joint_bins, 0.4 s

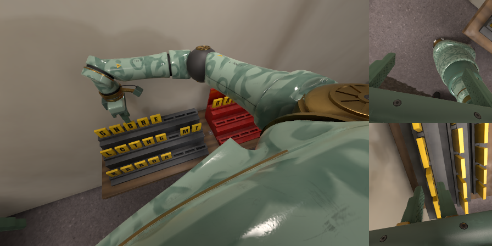R joints 78 16 -83 78 -139 108 -44, 498 -58 1011, -1 0 -100, -94 33 2, 23. L joints 114 79 -119 135 115 -97 84, 312 329 1069, 0 0 -100, 0 -100 0, 110. Torso joints 430. Base. Head -38 56. Camera 94 -43 1455, 44 -34 -83, -61 -79 0

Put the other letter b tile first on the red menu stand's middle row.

125 125 127 123 127 124 129 53 128 128 128 128 128 128 127 255 128 128 128 128 128 128
